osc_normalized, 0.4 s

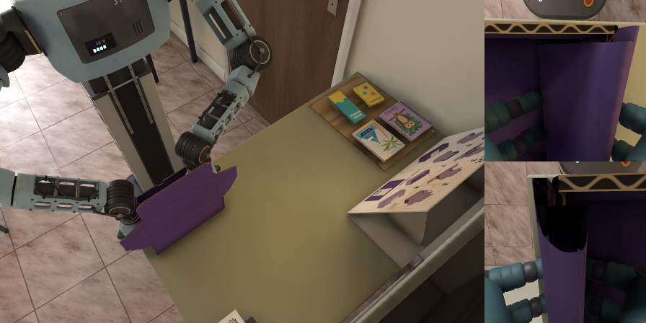R 399 -189 -14, 0 1 -100, -1 100 1, 3, tips 19 -10 107, 19 9 106, -19 9 106, -19 -10 107. L 396 12 1, 1 0 -100, -2 100 0, 38, tips 19 26 111, 19 -28 112, -19 -28 112, -19 27 112. Base. Camera 901 -170 938, -47 29 -83, 59 81 -5

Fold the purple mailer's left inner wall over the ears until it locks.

[0.000, 0.002, 0.000, 0.000, 0.000, 0.000, 1.00, 0.000, 0.000, 0.000, 0.000, 0.000, 0.000, 0.000, 0.000, 0.000, 0.000, 0.000, 0.000, 0.002, 0.027, -0.003, 0.000, 0.000, 0.000, 0.98, 0.000, -0.095, -0.061, 0.000, 0.119, -0.073, 0.000, 0.119, -0.073, 0.000, -0.127, -0.086, 0.000, 0.000, 0.000]
